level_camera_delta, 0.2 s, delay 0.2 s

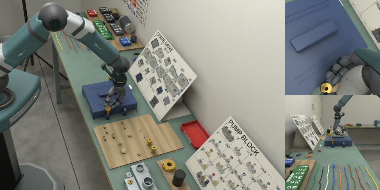R -29 1026 1046, -47 80 -37, 62 60 50, 28, tips 15 25 124, 24 68 125, 6 68 125. Base. Camera 1109, 8 67 74, 99 -12 0

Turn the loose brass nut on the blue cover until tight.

R483499500500396500499t500500500i500500500m500500500 B500500500
